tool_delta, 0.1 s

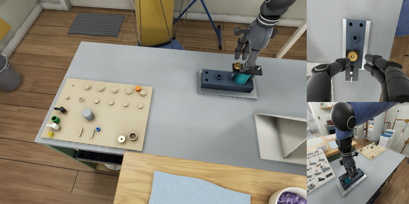R 344 556 490, 0 100 0, 13 0 99, 38, tips 0 -32 178, 15 28 178, -15 28 178. Base. Camera 704, -2 88 48, 100 2 0

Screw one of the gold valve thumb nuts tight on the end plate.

R516492500500500501502t500499500i500500500m500500500
